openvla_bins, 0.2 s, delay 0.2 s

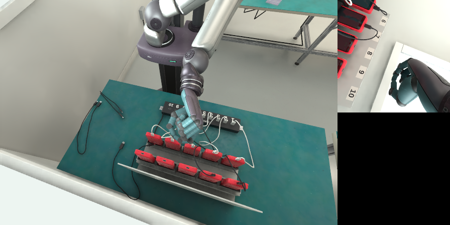R 8 71 422, -71 70 2, 61 63 -48, 0, tips 17 39 106, 20 51 108, 7 44 67, -10 41 59, -22 41 54. Base. Camera 754, -6 -45 -89

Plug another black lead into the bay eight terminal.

110 124 136 144 151 126 27 128 125 129 127 133 129 128 128 129 128 128 129 128 128 128 128 128 128
